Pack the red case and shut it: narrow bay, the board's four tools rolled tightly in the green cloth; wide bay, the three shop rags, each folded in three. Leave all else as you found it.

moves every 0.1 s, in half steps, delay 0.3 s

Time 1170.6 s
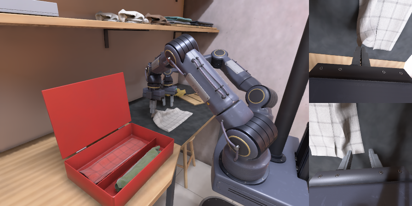C523 R527618511506600496411507545043e600541514 L502609465496599488583496444001e526521401

R501506497 L501498497501500502500
R502506499500500500496
R503504498
R505502497500500500491
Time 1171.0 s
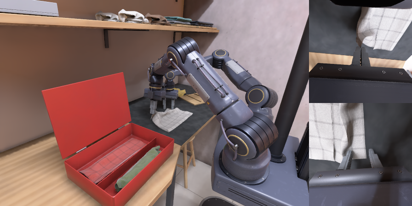C523 R528623509503600499407503538043e601541515 L502610465492598481583496444001e528523406

R507500496
R505500497500500500496
R505502497
R505502497500500500495
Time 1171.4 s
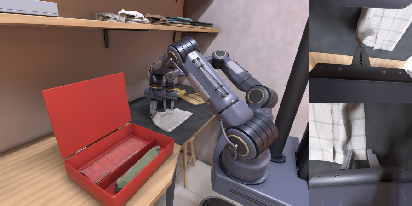C523 R528623509503600499407503538034e601542515 L502610465491598481583497444001e528523406

R507500496
R505502497500500500496
R507502496
R507502496500500500496
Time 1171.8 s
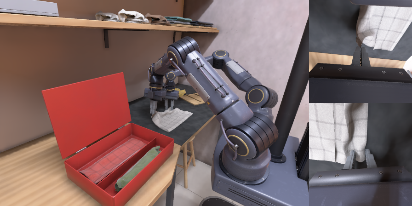C523 R529623509503600499407503538026e602541515 L502610465491598481583497444001e528523406

R507502496
R507502496500500500496
R508502494
R507502496500500500497
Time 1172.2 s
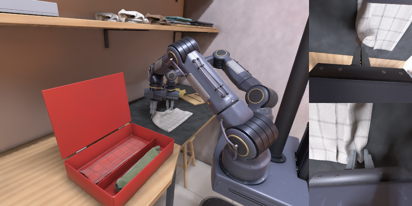C523 R530623508503600499407503538017e603541515 L502610465491598481583497444001e528523406

hold
R507502496500500500497
R508502494
R507502496
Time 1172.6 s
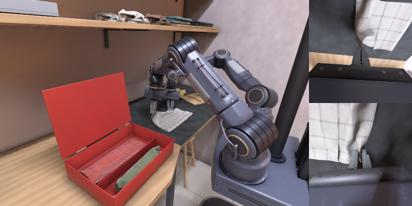C523 R531623508503600499407503538009e603540515 L502610465491598481583497444001e528523406

R509502496
hold
R507502496
hold
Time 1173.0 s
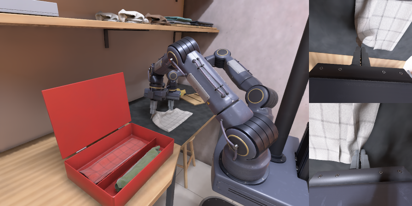C523 R531623508503600499407503538003e604540515 L502610465491598481583497444001e528523406

hold
R503502498
hold
hold
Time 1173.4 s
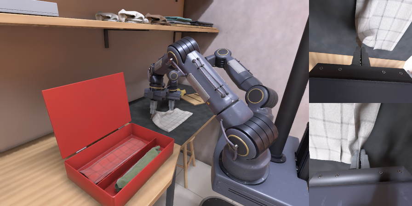C523 R532623507503600499407503538003e605539516 L502610465491598481583497444001e528523406

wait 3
R502496499499504498500 L489504505504500495500
R500492500499508498500 L478510510508500490500
R496490505499510498500 L472512512509500489500
R497490507499510498500 L472512512512500489500
R497492507499508498500 L476514511510500491500
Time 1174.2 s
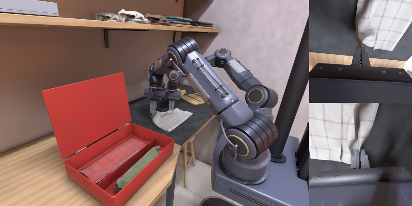C523 R532623507503600499408503539003e605539516 L501610466492598482583496444001e527523406

R497494507501508497500 L478516510508500490500
R497494507501508497500 L482520510506500491500
R497494507499508498500 L486522507507500493500
R497492507499508498500 L486524505507500493500
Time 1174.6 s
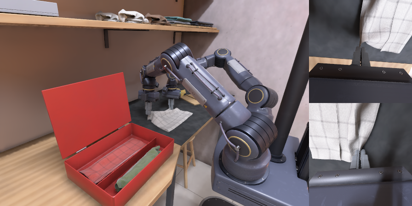C523 R532622509504600497411505545003e604539515 L495613469500599489583494444001e522528406

R497494507499508498500 L486522505504500492510
R498496504 L491514501502500496508
hold
L502498499
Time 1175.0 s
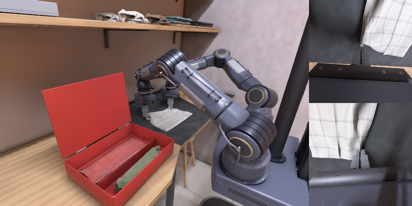C523 R531621511506600497414506550003e603540515 L492618471507600493582491444001e518534406

hold
hold
L501498497500500500507
hold
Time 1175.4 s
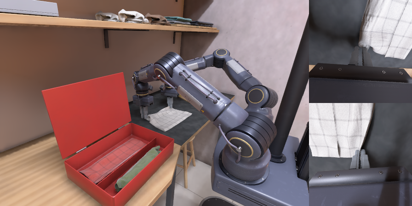C523 R531620512506600496415507551003e603540515 L491620471508599494582490444009e517536407

hold
hold
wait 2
L502496499500500500509
L502490496501500502500
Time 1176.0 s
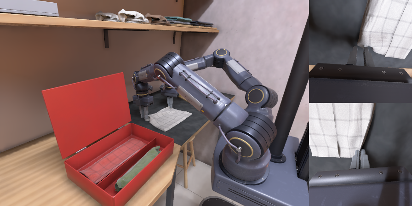C523 R531620512506600496415507551003e603540515 L491620471508599494582490444016e517536407

L506482494502500503508
L506478491503500505500
L507478493503500505509
L506478494504500507500
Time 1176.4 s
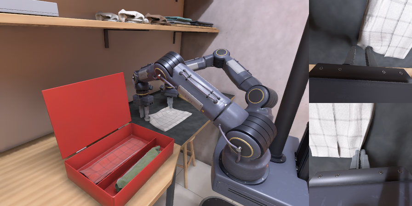C523 R531620512506600496415507551003e603540515 L491619471508600495582491444032e517535406

L506480494
L503486493502500503500
L502494496
hold
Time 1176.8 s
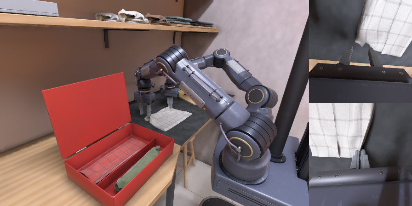C523 R531620512506600496415507551003e603540515 L492614470503600497582496443042e519530403

hold
L509508492501500502491
L517516486502500503482
L522518483502500503500
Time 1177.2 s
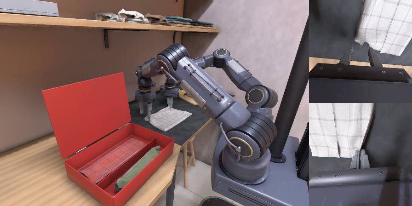C523 R531620512506600496415507551003e603540515 L492613469503600498582497443042e519528402

L522516485504500502500
L513518491
L504520495
L501520497
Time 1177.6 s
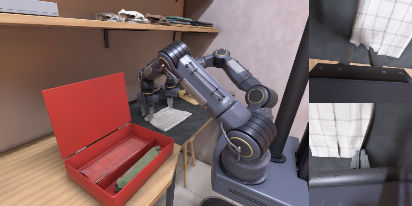C523 R531620512506600496415507551003e603540515 L495616467501600499582499443038e520526400

L502520499
L502520499
L501518497500500500507
L497510499
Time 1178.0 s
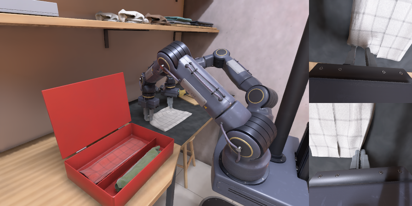C523 R531620512506600496415507551003e603540515 L496621467501600500582500443024e519526400

L496504501501500502513
L494502502
L492502503501500502520
L494504502
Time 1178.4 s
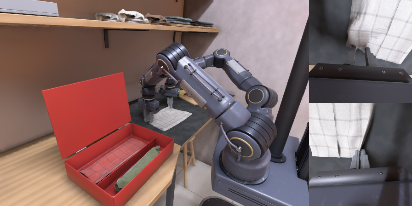C523 R531620511506600496415507551003e603540515 L496623467501600500582499443024e519528401

L493502500500500500507
L491502501
L491502501498500501506
L491502501
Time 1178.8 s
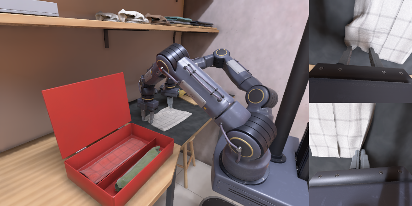C523 R531620512506600496415507551003e602540515 L495623467500600501582500443050e519528401

L491502501500500500507
L491502501
L494502502
L494502502
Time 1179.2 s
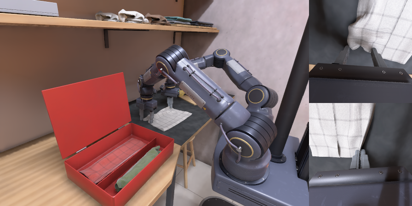C523 R531620512506600496415507551003e603540515 L493623468500600500582500443063e518530402

L496500501
L499484498
L499468498
L502456499
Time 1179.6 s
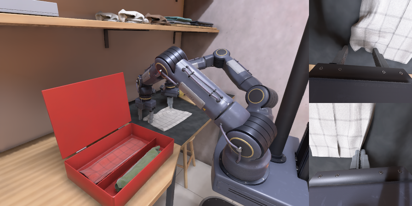C523 R531620512506600496415507551003e603540515 L492623469501600500582499443064e518531403

L502456499501500502500
L502472499
hold
L501498497
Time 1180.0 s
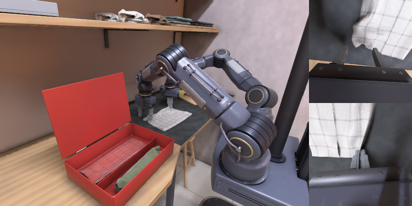C523 R531620512506600496415507551003e603540515 L492617469500600500582500443064e518528401

hold
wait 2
L505502514494504494489
L510504529489508488477
L514506539488510486500
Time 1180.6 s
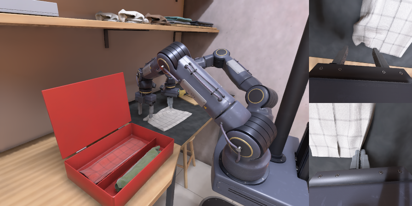C523 R531620512506600496415507551003e603540515 L492615469500600500582500443064e519527401

L514504539490508485465
L516502538490508485500
L515506533490508485500
L511514519493506490500
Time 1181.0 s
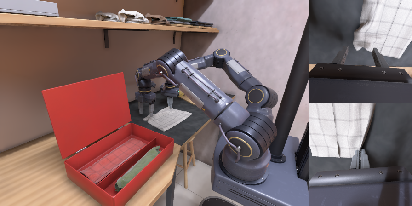C523 R531620512506600496415507551003e603540515 L493616474507600494580491440063e519534408

L503522505
L501524497
L501524497501500502496
L502514496
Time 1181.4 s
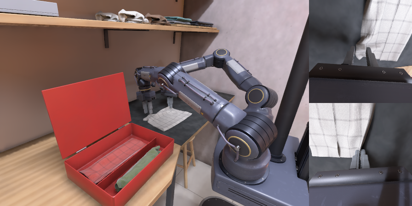C523 R531620512506600496415507551003e603540515 L496618481516598487575479437029e521547419

L503504493500500500492
L503498493
L506500494500500500496
hold
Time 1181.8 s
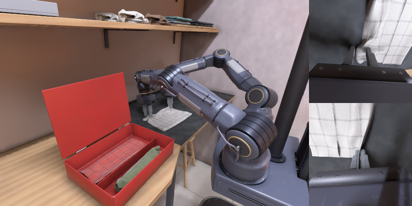C523 R531620512506600496415507551003e603540515 L496622481516598487575479437028e521549419

L504500495500500500496
L504500495
L506500494500500500495
L506500494
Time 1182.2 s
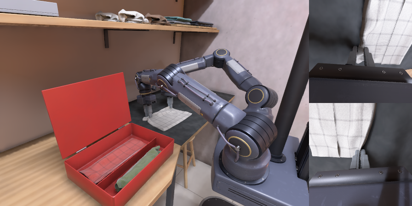C523 R531620512506600496415507551003e603540515 L497622480516598486575479437017e520548418

L506502494500500500497
L506502494
L506502494
L507502493
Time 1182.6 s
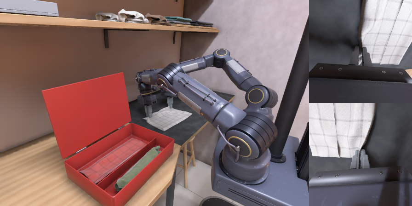C523 R531620512506600496415507551003e603540515 L498622480516598486575479437008e520547418

L507502493
hold
hold
hold
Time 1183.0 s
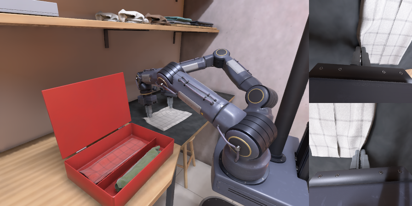C523 R531620512506600496415507551003e603540515 L498622479516598486575479437002e520546417

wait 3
R504494495498514497500 L506488491506502506500
R507488493496528493500 L511472488511504512500
R512482489496526493500 L515462483
R514478486497518495500 L519464482505502504500
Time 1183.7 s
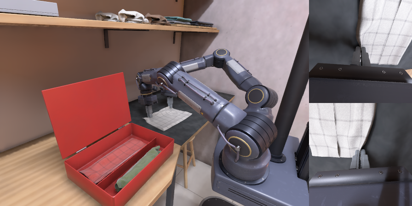C523 R531620512506600496415507551003e603540515 L499622479516598486575479437002e520545417

R519474482498508497500e512490499 L522468478
R521472481 L523470477502500503500
R524478479505500504500 L524476479506500508500
R525482476509500510500 L526482478509500510500
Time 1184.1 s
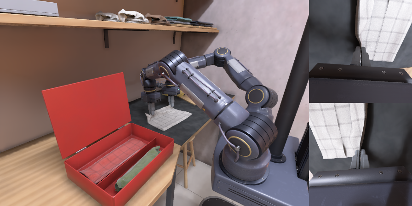C523 R533617509509599492425513565003e603538514 L502616476510599492574487434002e521534410

R525484476512500514500 L526486475513500513500
R525486476513500515500 L528488474514500514500
R525492476514500517500 L526492475514500517500
R526496478518500519500 L525498476516500520500
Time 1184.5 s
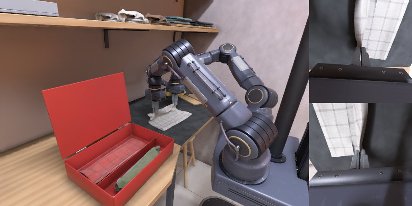C523 R538612505505600496425506566003e609532513 L507611471504600497575495434002e523525403

R524502479519500521500 L525504476519500521500
R523504477520500523500 L526506475520500523500
R524508479520500523500e530468477 L525508476520500523500
R523508480521500524500 L524510479520500523500
